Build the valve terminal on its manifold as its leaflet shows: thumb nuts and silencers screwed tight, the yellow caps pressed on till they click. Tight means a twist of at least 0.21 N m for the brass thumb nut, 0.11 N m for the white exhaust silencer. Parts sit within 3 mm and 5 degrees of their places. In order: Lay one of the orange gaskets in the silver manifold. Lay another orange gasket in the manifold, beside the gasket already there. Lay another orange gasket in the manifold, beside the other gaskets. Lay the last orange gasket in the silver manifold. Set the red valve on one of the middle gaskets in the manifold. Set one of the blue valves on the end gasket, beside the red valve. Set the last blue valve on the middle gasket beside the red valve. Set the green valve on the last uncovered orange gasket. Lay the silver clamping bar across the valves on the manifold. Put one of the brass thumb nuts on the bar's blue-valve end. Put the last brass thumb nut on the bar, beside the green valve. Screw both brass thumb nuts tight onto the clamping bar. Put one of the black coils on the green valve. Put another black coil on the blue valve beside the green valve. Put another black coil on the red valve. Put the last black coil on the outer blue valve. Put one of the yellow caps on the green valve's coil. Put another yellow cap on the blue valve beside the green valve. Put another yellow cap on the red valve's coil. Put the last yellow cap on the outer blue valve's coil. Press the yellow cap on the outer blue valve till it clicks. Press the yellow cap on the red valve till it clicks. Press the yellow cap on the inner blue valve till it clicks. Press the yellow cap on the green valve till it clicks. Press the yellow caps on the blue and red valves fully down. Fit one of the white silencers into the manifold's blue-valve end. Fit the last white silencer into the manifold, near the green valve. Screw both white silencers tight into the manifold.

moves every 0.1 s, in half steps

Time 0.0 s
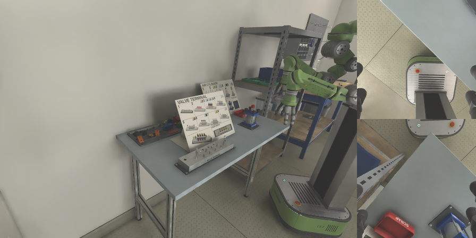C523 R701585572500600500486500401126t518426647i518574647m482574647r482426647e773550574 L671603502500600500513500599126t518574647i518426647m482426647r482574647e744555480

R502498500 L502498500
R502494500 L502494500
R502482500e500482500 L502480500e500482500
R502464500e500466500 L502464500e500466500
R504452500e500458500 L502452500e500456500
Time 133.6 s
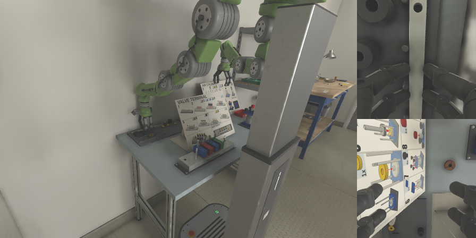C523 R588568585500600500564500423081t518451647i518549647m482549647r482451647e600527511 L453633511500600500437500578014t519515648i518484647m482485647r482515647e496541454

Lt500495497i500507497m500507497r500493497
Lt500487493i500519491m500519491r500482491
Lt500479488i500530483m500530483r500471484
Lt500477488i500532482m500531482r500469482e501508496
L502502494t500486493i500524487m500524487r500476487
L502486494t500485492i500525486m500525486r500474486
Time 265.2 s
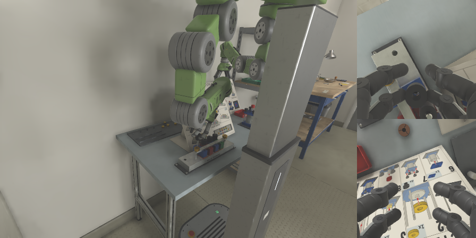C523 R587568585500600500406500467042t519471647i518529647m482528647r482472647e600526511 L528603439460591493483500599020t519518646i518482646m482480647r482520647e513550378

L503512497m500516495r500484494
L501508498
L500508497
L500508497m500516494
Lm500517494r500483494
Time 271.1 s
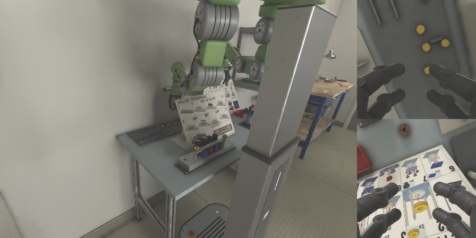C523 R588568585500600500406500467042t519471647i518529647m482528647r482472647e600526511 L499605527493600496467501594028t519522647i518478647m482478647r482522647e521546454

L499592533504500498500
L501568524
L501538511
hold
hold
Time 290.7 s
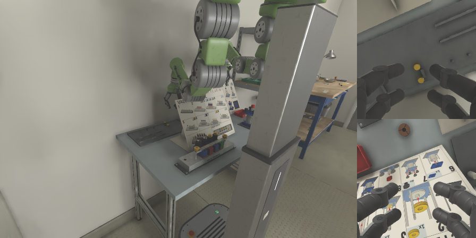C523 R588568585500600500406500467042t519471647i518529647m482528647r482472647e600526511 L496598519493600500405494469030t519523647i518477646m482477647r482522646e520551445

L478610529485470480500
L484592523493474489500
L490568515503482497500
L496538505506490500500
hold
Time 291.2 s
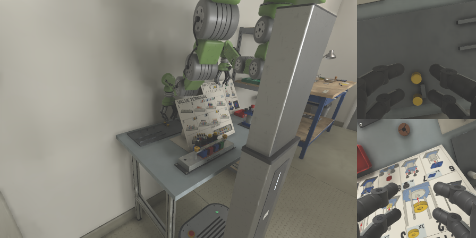C523 R587568585500600500406500467042t519471647i518529647m482528647r482472647e600526511 L491620525504600493413500451030t519523647i518477646m482477647r482522646e514548456

L503500497
hold
L500504500
L498522499
L498540496
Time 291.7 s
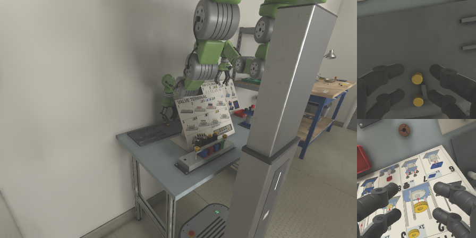C523 R588568585500600500406500467042t519471647i518529647m482528647r482472647e600526511 L492623525504600494413500451030t519523647i518477646m482477647r482522646e514549456

L498546496
L500542497e497504510
Re499494502 L500532497
L501522496
L500508497502500501500
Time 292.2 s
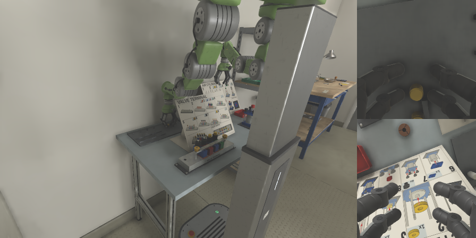C523 R588568585500600500406500467042t519471647i518529647m482528647r482472647e600526511 L491633525504600494413500451030t519523647i518477646m482477647r482522646e514549458

hold
hold
Lt500495500i500505500m500505500r500496500
hold
Lt500495500r500496500
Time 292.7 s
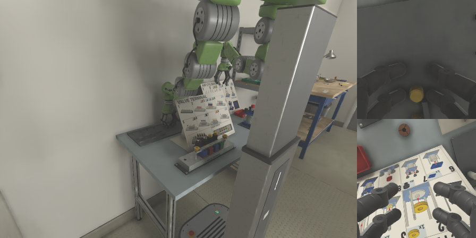C523 R588568585500600500406500467042t519471647i518529647m482528647r482472647e600526511 L491633525503600494413500451023t519520647i518480647m482480647r482520646e514549458

Lt500495500i500505500m500505500r500496500
Li500504500m500504500r500496500
Lt500499500i500501500m500501500r500499500
Lt500496498i500506498m500506498r500494498
Lt500493497i500511496m500511496r500489496
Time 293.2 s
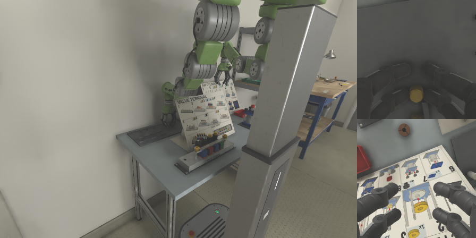C523 R588568585500600500406500467042t519471647i518529647m482528647r482472647e600526511 L491633525503600494413500451014t519515646i518485646m482484646r482517646e514549458

Lt500489496i500515494m500516494r500484494
L500496497t500492497r500485494
L501482496t500496498i500506497
L502458494t500507503i500491504m500500501r500499501
L506428484500502500500
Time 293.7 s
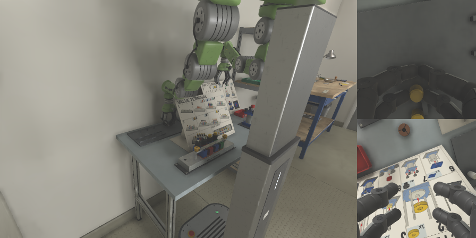C523 R588568585500600500406500467042t519471647i518529647m482528647r482472647e600526511 L492629524503600494413500451000t519508644i518494643m482485646r482515646e514550456

L512402473500506500500
L517384464505508504500
L519376461511508512500m500502500r500497500
L519374459517508517500m500503499
L520374457522508521500r500496499
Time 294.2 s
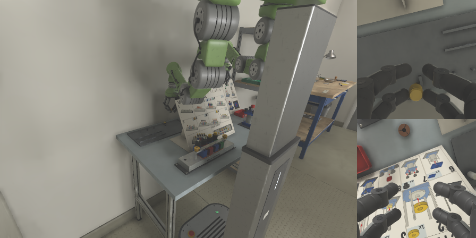C523 R588568585500600500406500467042t519471647i518529647m482528647r482472647e600526511 L495601517496600502410498456012t519514646i518486646m482484647r482516647e521554441

L524376452519508521500m500504499
L528380448514508517500
L536392436510508513500m500504499
L546406421507510511500r500496498
L554432407504510508500m500505498
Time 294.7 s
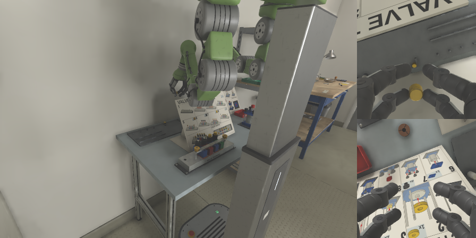C523 R588568585500600500406500467042t519471647i518529647m482528647r482472647e600526511 L503569502481596520408490462012t519514647i518486647m482484647r482515647e528549423

L565466395502508507500r500495498
L568502390499508504500
L566534393497508503500
L562560401493508502500m500505498
L558576405490508499500e469496388
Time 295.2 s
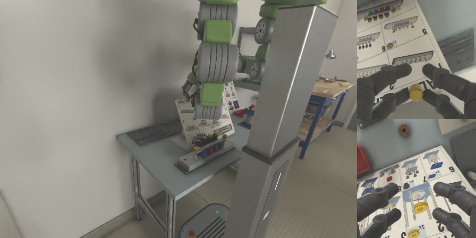C523 R588568585500600500406500467042t519471647i518529647m482528647r482472647e600526511 L522569472477594523406484471012t519514647i518486647m482485647r482515647e530552393

L553586412488508495500r500494498e460488398
L549594416486508491500m500506498
L547598422479508485500
L545594428471508476500
L540586434468506473500
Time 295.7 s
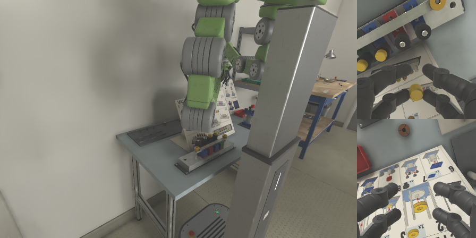C523 R587568585500600500406500467042t519471647i518529647m482528647r482472647e600526512 L536595450489599508402491480012t519514647i518486647m482485647r482515647e521553374

L532570449471504476500r500493497
L522548464480504483500
L511520483491502492500m500507498
Lr500493498
hold
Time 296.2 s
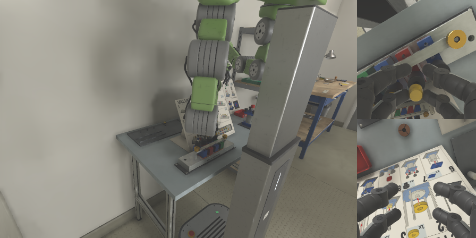C523 R588568585500600500406500467042t519471647i518529647m482528647r482472647e600526512 L541605442501600493401500483012t519514647i518486647m482485647r482515646e523554372

hold
L498506499
L499514502
L500516500m500508498
L501516498r500492498
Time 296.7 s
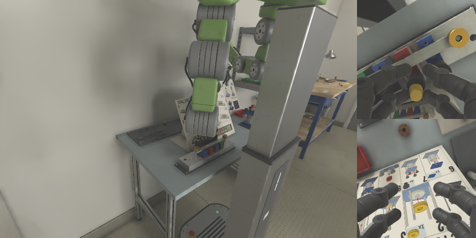C523 R588568585500600500406500467042t519471647i518529647m482528647r482472647e600526512 L541608442501600493401500483012t519514647i518486647m482485647r482515647e523555372

L501512498
L500510497r500492497
L500506497m500508497
hold
Lr500492497
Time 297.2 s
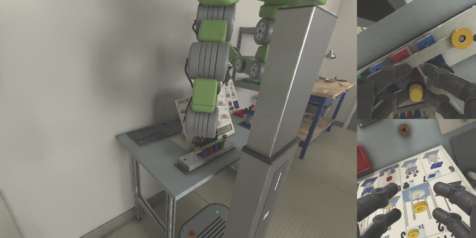C523 R588568585500600500406500467042t519471647i518529647m482528647r482472647e600526512 L541610443501600493401500483012t519514647i518486647m482485647r482515647e523555372

hold
Lt500503500i500497500m500506497r500495498
Lt500508500i500491500m500499497r500501498
L500500497500498500500t500508500m500497497r500503498
L500498497m500496498r500504498
L501496498500502500500m500496499r500505499
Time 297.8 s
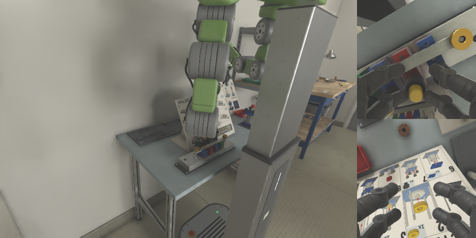C523 R587568585500600500406500467042t519471647i518529647m482528647r482472647e600526512 L541610443501600493402500483029t519522647i518478647m482482644r482518645e523555372

L501498498m500495501r500505501
Lm500496502r500504502
Lr500503502
hold
R498496496t500503500i500497500m500497500r500504500 L498494499
R485480490500498500500t500505500i500495500m500495500r500506500 L492472501504500501500
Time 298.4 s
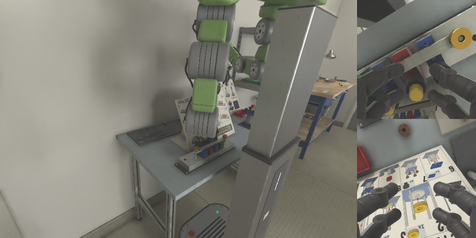C523 R587568585500600500406500467041t519471647i518529647m482528647r482472647e600526511 L541609443501600493401500484030t519523647i518477647m482477646r482523646e523555372

R467472483500494500500t500505500i500495500 L480446502509500505500
R438498471498488499500t500501500i500499500m500499500r500502500 L459426505520500517500
R411534460496484499500t500508498i500488497m500489497r500512496 L438414508529500524500
R398552454496474499500t500502500i500498500m500498500r500501500 L424410512531500526500
R396554452494460498500t500507498i500491498m500491498r500510497e481518489 L419408516528500523500e534484471
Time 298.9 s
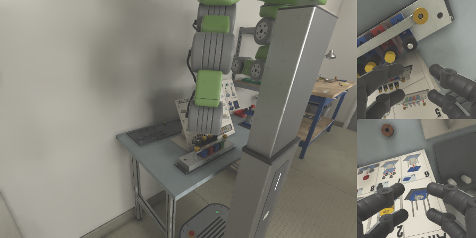C523 R568572577501600498411500454023t519480646i518519645m482519645r482482645e593528508 L527589446486598513402489483030t519523647i518477647m482477646r482523647e525549365

R412548455492438494500t500498500i500503501m500503501r500496501e463506488 L419408518521500518500
R428542458491418492500t500499501m500503501e464498493 L418408520518500515500e543490502
R440538463491408489500 L417410527514500514500
R444536464492406488500r500497501 L412418536509500508500
R444532464496408486500 L409428546508500506500
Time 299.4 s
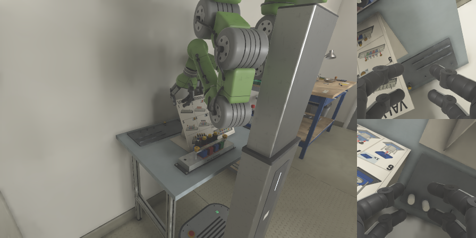C523 R550583566513599494460500409027t519478647i518521646m482522646r482479646e583527506 L506567452475593527404480480030t519523647i518477647m482477646r482523647e544547375

R443532462499408486500 L408436556508500506500
R441534461500408487500 L407454568505500504500
R442534460503408487500 L409470578500500500500
R445534459507408488500 L406482581497500497500
R447532461509408489500 L403492572495500496500
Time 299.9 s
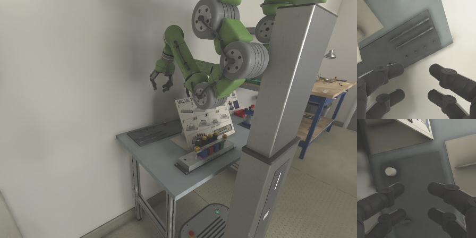C523 R534592557525596512546499411027t519478647i518522646m482522646r482478647e576530496 L481554471474592529404480480030t519523647i518477647m482477646r482523647e531543407

R448532459511410491500 L394496549498500496500
R448534459514410493500 L384498523500500497500
R444536461515408494500 L380498494497500497500
R434540460515412497500 L381498471494500498500
R416546466510432501500 L384498455494500498500
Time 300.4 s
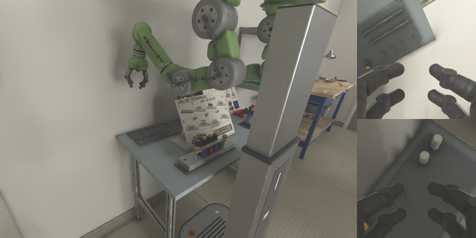C523 R515603546507590542599499487027t519479647i518522646m482522646r482478647e580538484 L446553476480595524403484482030t519523647i518477647m482477646r482523647e510536423

R399550478506456502500 L387500447495500496500
R391550484505472504500 L387502445491498492500
R391548487503482503500e460504508 L386502443485498490500e414440509
R410538490502488504500 L389500446482500487500e409428512
R434526492500494503500e430478515 L397498448480500486500
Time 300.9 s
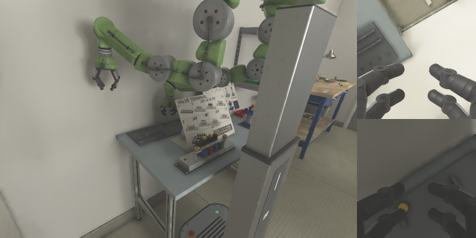C523 R487617541494588546599499515027t519479647i518522646m482522646r482478647e561541487 L414554461490599514402493483030t519523647i518477647m482477646r482523647e487522425

R467510496500496503500 L417496456477500486500
L439496467479500488500
L473496483488498493500
L497494497
R504496501 L506498502
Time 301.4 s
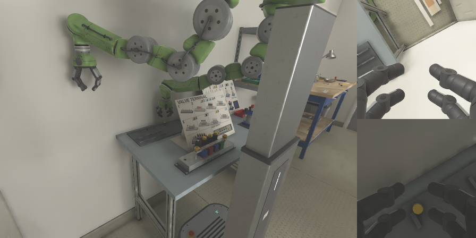C523 R482619541492588546599499517027t519479647i518522646m482522646r482478647e557538487 L400553453501600501401501483030t519523647i518477647m482477646r482523647e471508428

hold
hold
hold
R502498501 L503498503
R505498504 L506498502
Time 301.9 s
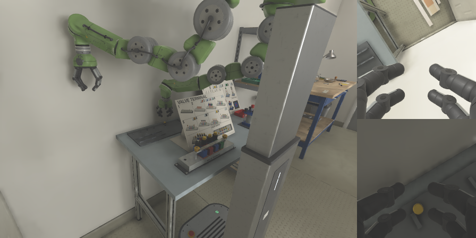C523 R482619541492588546599500517027t519479647i518522646m482522646r482478647e557538488 L400554453501600500401501483030t519523647i518477647m482477646r482523647e471509428

R506498502
hold
hold
hold
R501520498
